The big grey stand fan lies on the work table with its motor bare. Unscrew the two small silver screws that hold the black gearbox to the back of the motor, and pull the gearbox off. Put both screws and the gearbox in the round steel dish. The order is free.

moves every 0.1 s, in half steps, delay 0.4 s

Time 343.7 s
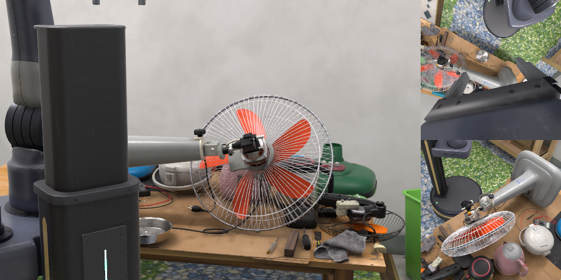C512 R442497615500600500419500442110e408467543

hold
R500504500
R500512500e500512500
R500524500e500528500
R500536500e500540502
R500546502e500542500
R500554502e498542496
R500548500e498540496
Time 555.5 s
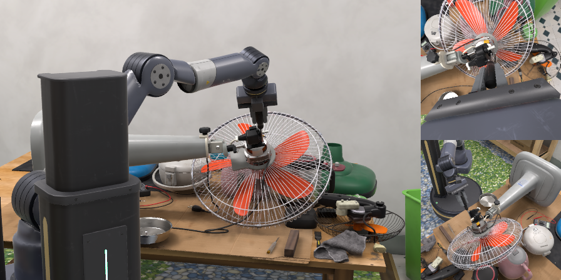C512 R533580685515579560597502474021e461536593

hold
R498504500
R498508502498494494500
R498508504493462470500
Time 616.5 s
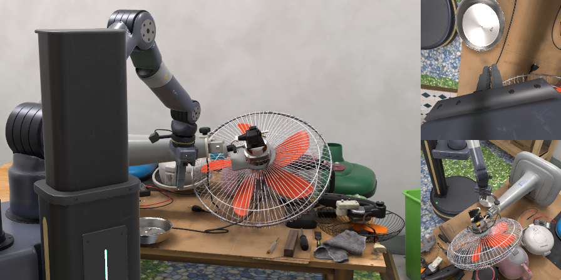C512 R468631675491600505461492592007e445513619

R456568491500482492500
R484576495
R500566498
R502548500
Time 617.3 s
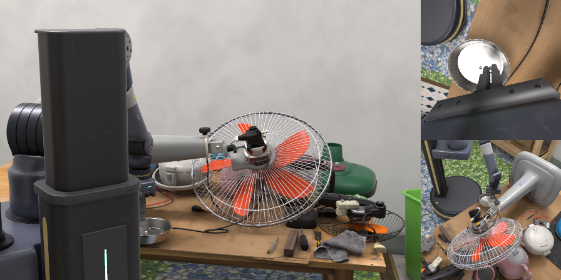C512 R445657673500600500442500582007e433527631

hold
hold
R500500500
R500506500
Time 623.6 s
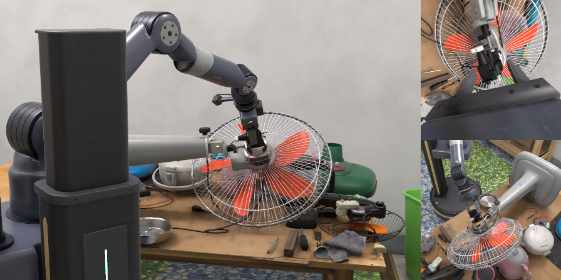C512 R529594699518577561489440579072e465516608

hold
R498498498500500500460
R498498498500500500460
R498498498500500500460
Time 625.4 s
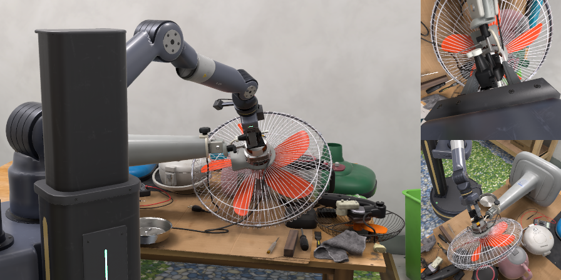C512 R529596701518577561489440579052e466518608

R496482486
R496480488
R498476490
R498490494
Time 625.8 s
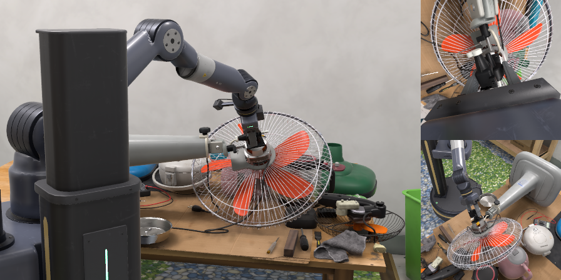C512 R529596701518577561489440579052e465517608

hold
R498498500
hold
R498496498
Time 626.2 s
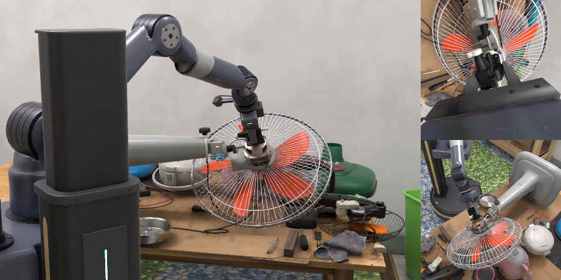C512 R529593699517577561489440579052e465515607

R496486490
R493472478
R489456466
R483446455
R464458445492498504500
R440476438484494507500
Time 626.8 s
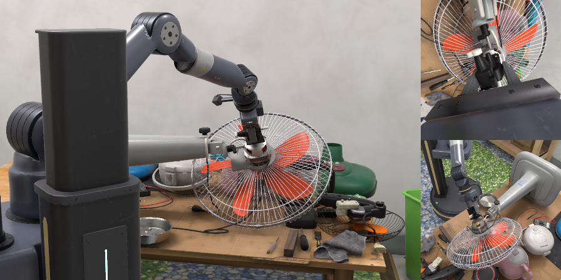C512 R528590697518577561489440579052e464512605

R422498435480492511500
R414516437476492511500
R410532441474492511500
R410544447474490509500
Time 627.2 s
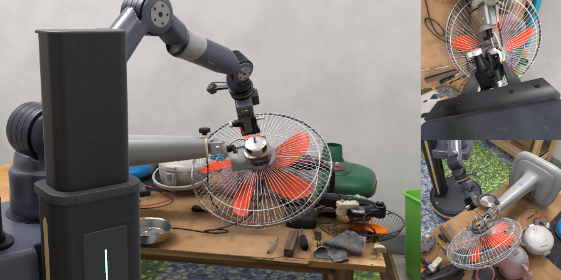C512 R520582685515581557489444582052e458500597

R413558457474490507500
R417566465476490505500
R423572473478488503500
R427576480480488501500
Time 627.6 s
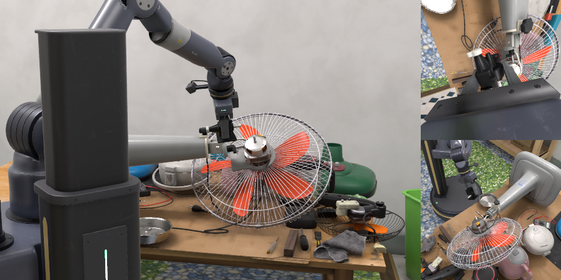C512 R502588673505590542487459590052e451492594

R428580486480488499500
R428580488482486499500
R430580488484486499500
R430578488484486497500
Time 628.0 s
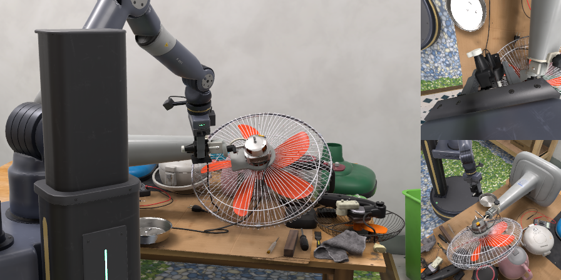C512 R485604667500596527480474595052e447494599

R428576486484484497500
R429574480484484497500
R429572474484484499500
R435568472484484499500
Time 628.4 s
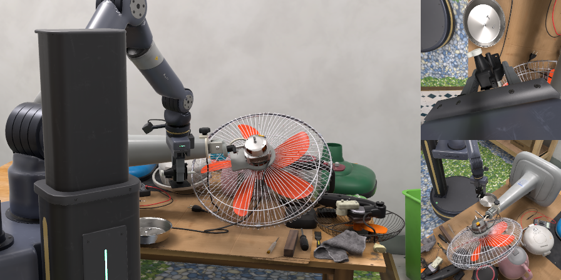C512 R470622664499599513470487595052e444500609

R463570481
R486572490
R498558498500500500500
R500538500
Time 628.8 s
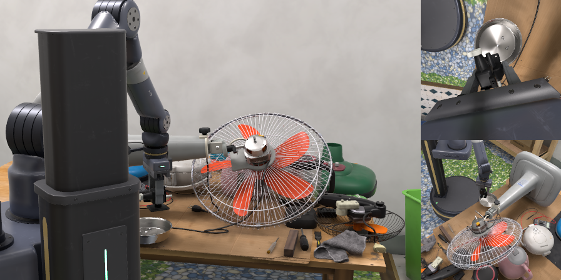C512 R455638660500600501459499591052e439508618

R500520500
hold
hold
hold
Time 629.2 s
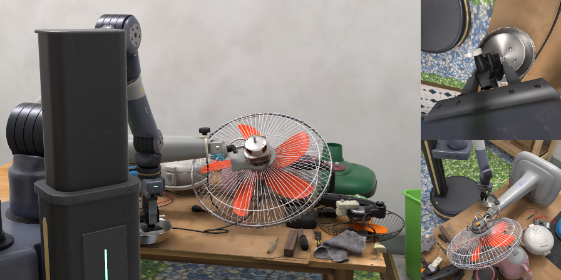C512 R453651659500600500458500591052e440517624

R500498498
hold
R502498498
hold
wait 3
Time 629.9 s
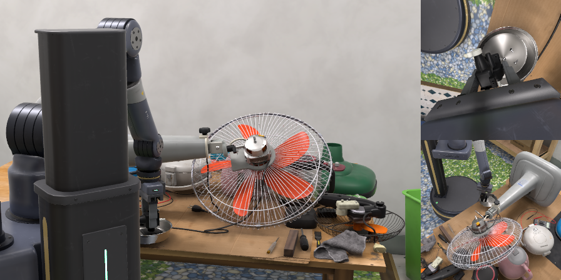C512 R453652658500600500458500591052e440518624

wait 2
R498500500
R496504500
R496508500
R496510500
R498510500
R500508500
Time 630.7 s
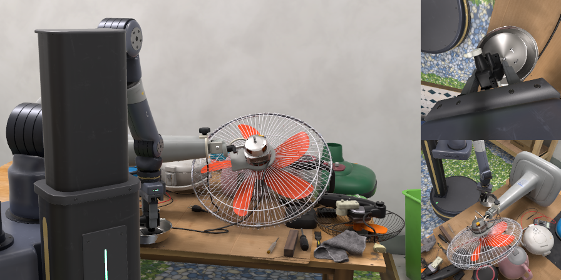C512 R453652659500600500458500591052e440518624

R500508500
R500508498
R500506498
R500504498
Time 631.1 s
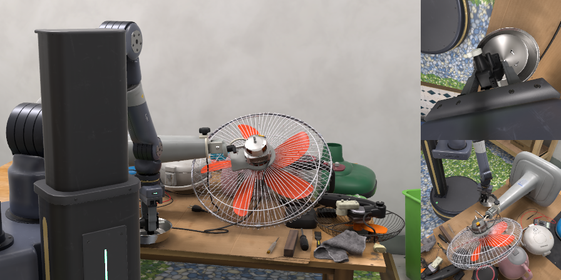C512 R453655659500600500458500591052e440520625

R500498498
hold
hold
hold
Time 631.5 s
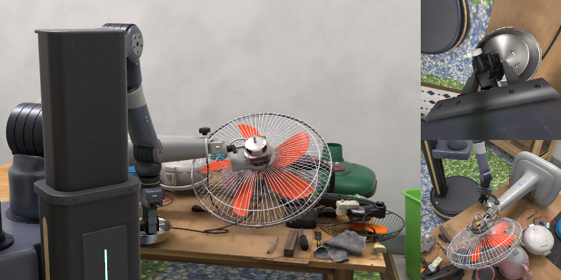C512 R453656659500600500458500591052e440521626

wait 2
R498498500
hold
R498500502
R498502502
R498504500
hold
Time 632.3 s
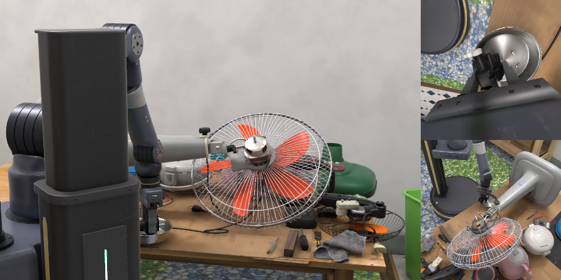C512 R453656659500600500458500591052e440521626

R500504500
R500504500
R500504498
R500498498
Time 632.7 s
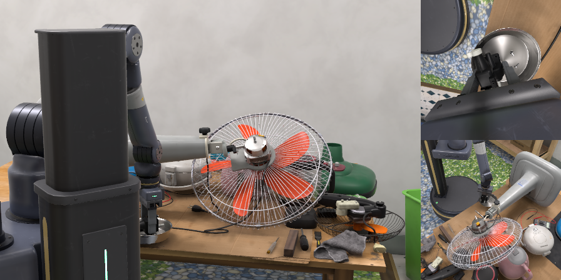C512 R453657659500600500458500591052e440522626

hold
hold
hold
hold
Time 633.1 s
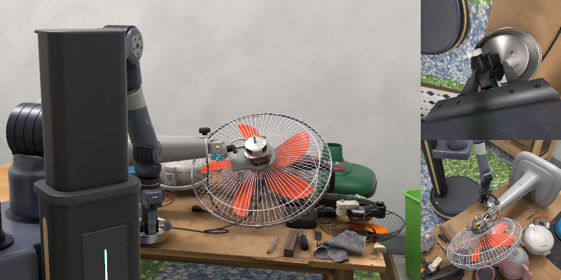C512 R453657659500600500458500591052e440522626

hold
R500500498500500500510
R500500498500500500505
hold
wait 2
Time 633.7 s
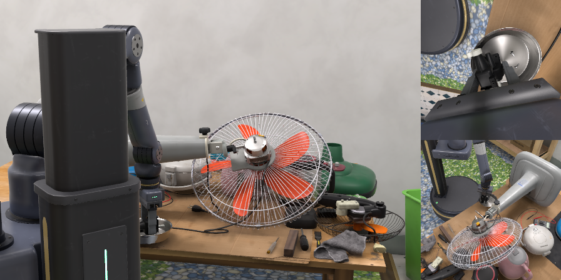C512 R453657659500600500458500591055e440522627

hold
hold
hold
R498478500
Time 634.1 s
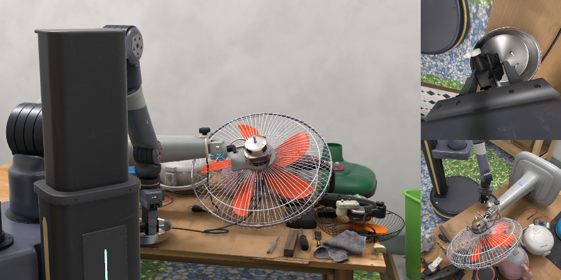C512 R453657659500600500458500591057e440522627

R498454500
R500426500
R500408500
R500398500
R500400500
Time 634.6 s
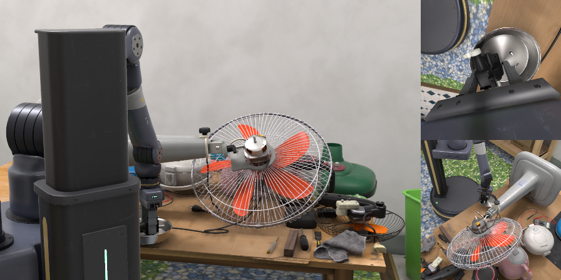C512 R453654659500600500458500591057e439518625

R500420498
R500444498
R500472500
R500490500
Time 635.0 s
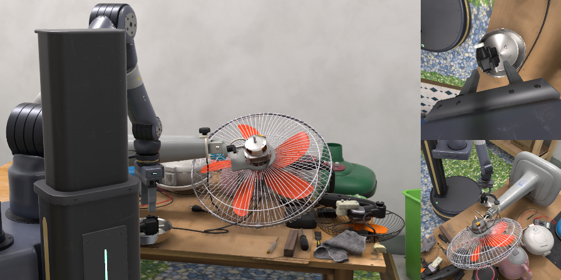C512 R453635659500600500458500591057e436504616

hold
hold
hold
hold
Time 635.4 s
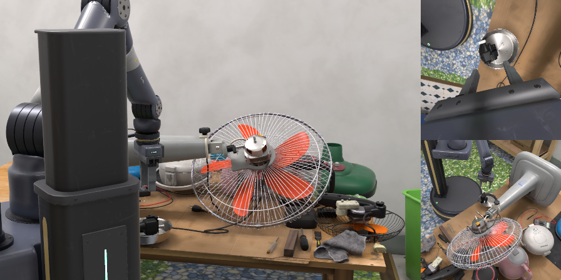C512 R453625659500600500458500591057e435499612

R500500500
hold
hold
hold
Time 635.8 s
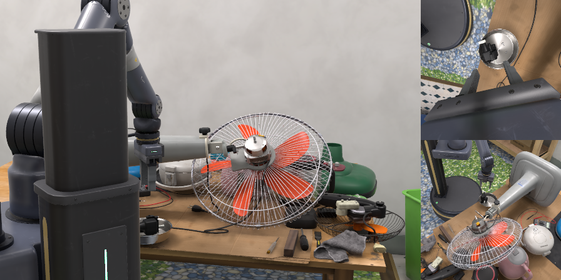C512 R453625659500600500458500591057e435499612

hold
hold
hold
hold
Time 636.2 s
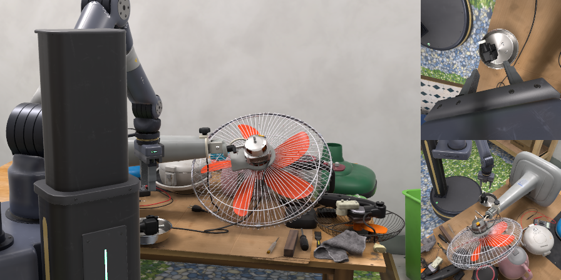C512 R453625659500600500458500591057e435499612

done
